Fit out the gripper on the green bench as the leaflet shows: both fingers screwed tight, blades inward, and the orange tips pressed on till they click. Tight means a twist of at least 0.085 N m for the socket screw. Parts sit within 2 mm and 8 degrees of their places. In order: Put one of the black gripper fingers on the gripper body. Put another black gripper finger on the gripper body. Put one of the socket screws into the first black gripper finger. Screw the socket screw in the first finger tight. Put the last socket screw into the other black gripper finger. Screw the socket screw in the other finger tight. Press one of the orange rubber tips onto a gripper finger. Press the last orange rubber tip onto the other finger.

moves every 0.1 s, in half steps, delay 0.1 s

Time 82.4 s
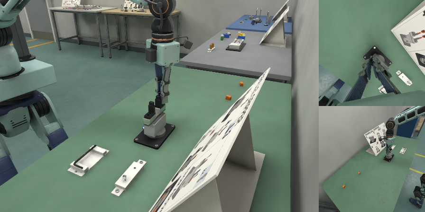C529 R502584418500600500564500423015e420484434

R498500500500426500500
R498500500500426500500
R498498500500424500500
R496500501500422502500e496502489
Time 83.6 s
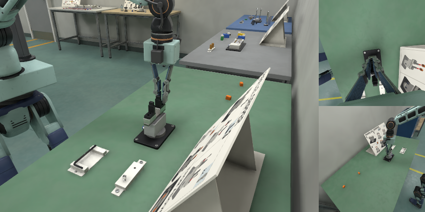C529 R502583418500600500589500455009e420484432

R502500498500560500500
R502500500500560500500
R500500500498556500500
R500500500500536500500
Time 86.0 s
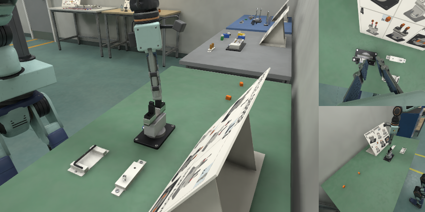C529 R496568390515599495488497401030e410474429

R459542391507564505500e520534466
R455548396510564510500
R456558402513562514500
R456566410511558514500
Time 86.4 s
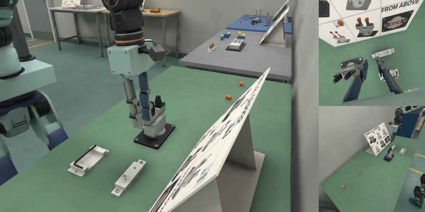C529 R486578367508600496442501418030e415484419

R461572428508548511500
R471568452503538506500
R483552473500524502500
R494534489498512500500
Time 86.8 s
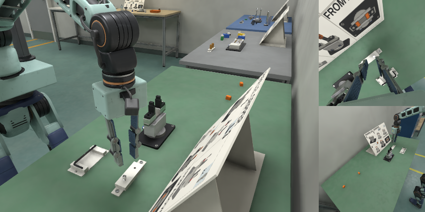C529 R479593353500600501418500443030e419496410

R499516496
hold
R500500500500500498500
hold
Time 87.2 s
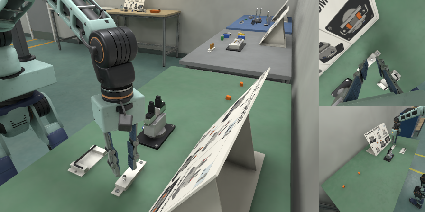C529 R479596352500600500416500445030e419497410

R500500500500500500500
hold
hold
R500508500
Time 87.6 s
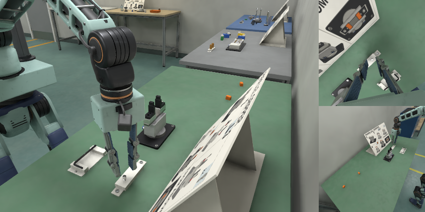C529 R479596352500600500416500446030e419497410

R500518502500500502500
R500530502
R502534500
R500530500
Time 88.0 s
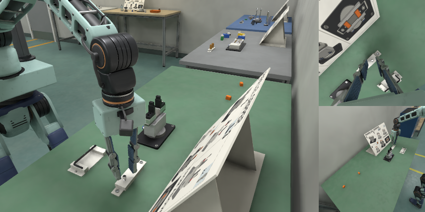C529 R479601352499600500416500446030e421500409

R500522500
hold
hold
R500500500
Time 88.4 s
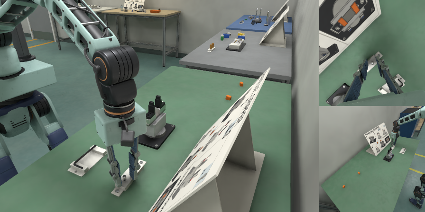C529 R479605352500600500416500446030e421501409

R500500500500500500477
hold
hold
hold
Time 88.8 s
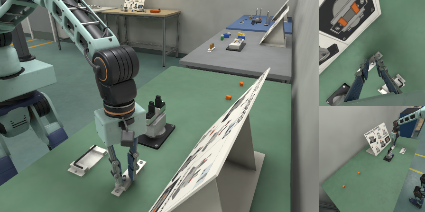C529 R479605352500600500416500446011e421501409

hold
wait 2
R500500500500500500497
hold
hold
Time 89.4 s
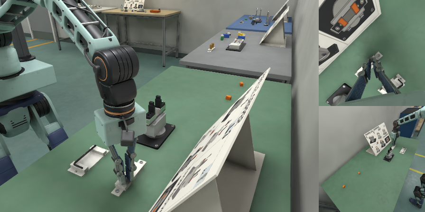C529 R479605352500600500416500446009e421501409

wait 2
R500490500
R500476500
R498458498498502498500
R491442495497504496500
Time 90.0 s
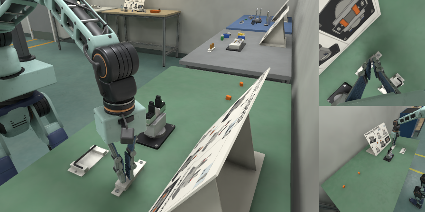C529 R479601352500600500416500446009e420498410

R471426487492508491500
R447418475487514486500
R418426463482520481500
R401448456481522475500
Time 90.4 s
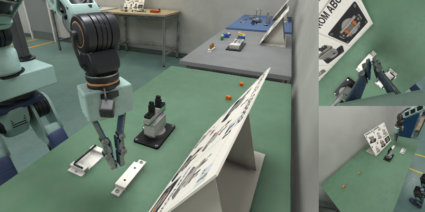C529 R470585348508599492412503453009e408479416

R403468454481522475500
R412482459484522476500
R438494472489516484500
R463498484494510489500
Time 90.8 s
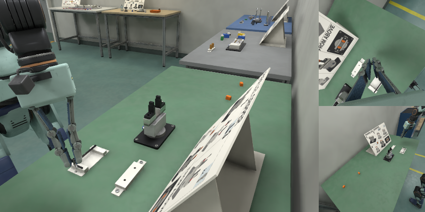C529 R450579339524594476407515467009e393466419

R484500493
R496500499
hold
R500502500498500500500
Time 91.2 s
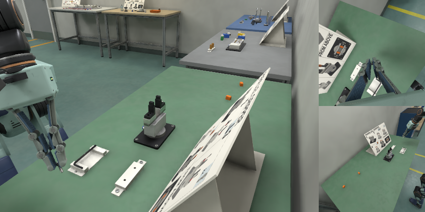C529 R447579337526593474407518469009e391465418

hold
hold
hold
B501502500
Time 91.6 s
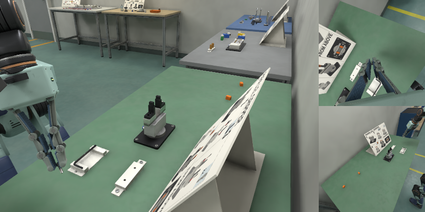C529 R447579337526593473407518469009e391465419

B502505500
B502510500
B503514500
B504518500
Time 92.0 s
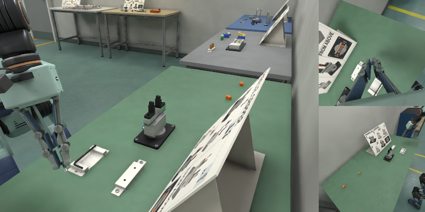C529 R450579340527593473407518469009e394465421

B506522500
B507525500
B507528500
B507530500
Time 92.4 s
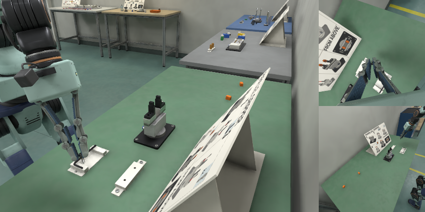C529 R459579346526593473407518469009e402465428

B508533500
B509535500
B509537500
B509538500
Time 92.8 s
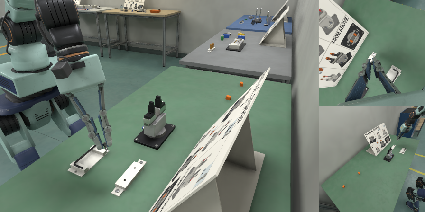C529 R471579356526593473407518469009e414465438

B509538501
B510538501
B510537500
B509536500
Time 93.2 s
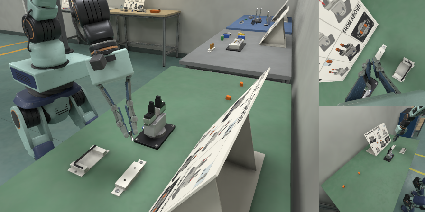C529 R484579368526593473407517469009e428465449

B508535500
B508534500
B508531500
B508529500
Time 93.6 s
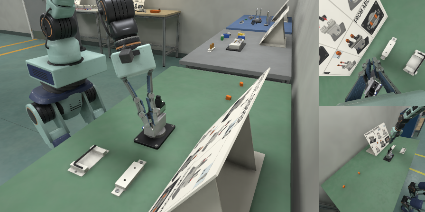C529 R496579377526593473407517469009e440465459

B506525500
B505522500
B505519500
B504515500
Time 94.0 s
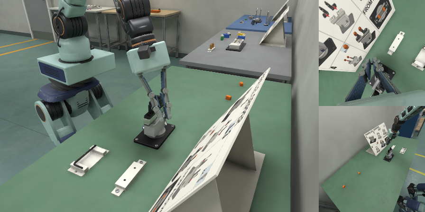C529 R504579384526593473407517469009e448465465

B503511500
B502507500
hold
hold
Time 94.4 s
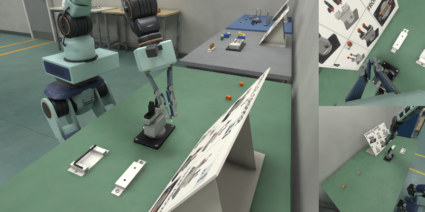C529 R507579386526593473407517469009e451465467

hold
hold
hold
hold
R494496503505504503500
